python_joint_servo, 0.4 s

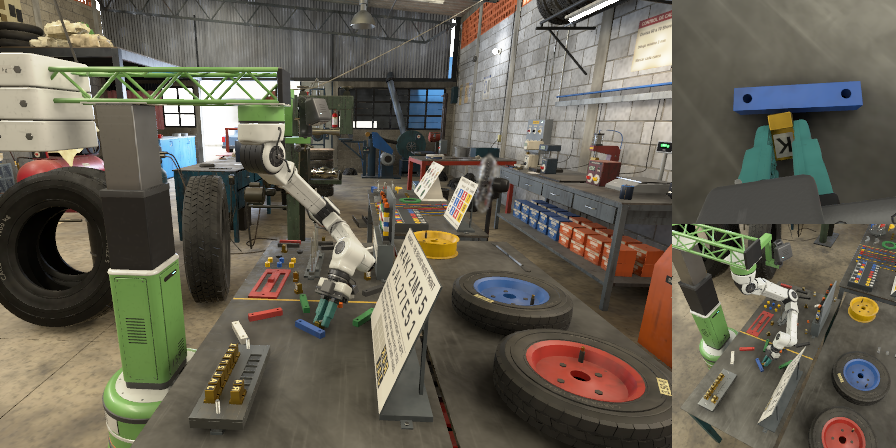R joints -59 54 123 112 -79 -59 67, 533 -194 20, -32 -52 -79, -85 52 0, 18. Torso joints 502. Base. Camera 624 -1247 588, -5 97 -25, 100 5 1
arm.servo_j([-1.033, 0.950, 2.140, 1.947, -1.385, -1.035, 1.169])
arm.gripper.move(0.018)
torso.move(0.502)
base.move(0.000, 0.000, 0.000)

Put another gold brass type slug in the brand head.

arm.servo_j([-0.985, 0.995, 2.070, 2.039, -1.353, -1.095, 1.023])
arm.gripper.move(0.000)
